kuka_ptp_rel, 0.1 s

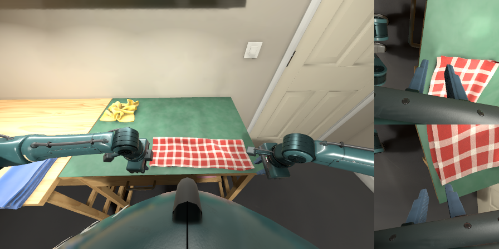R joints 69 76 -95 132 57 -69 -27, 346 -286 840, 22 0 -98, 98 0 22, 30. L joints 68 50 -93 128 55 -82 -9, 365 168 838, 21 1 -98, 98 0 21, 30. Torso joints 389. Base. Head 0 45. Camera 110 0 1319, 71 0 -71, 0 -100 0

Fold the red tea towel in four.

R: PTP_REL {A1 0.11, A2 0.03, A3 0.15, A4 0.07, A5 0.21, A6 -0.17, A7 -0.06}
L: PTP_REL {A1 0.07, A2 0.06, A3 0.08, A4 0.08, A5 0.13, A6 -0.08, A7 -0.03}
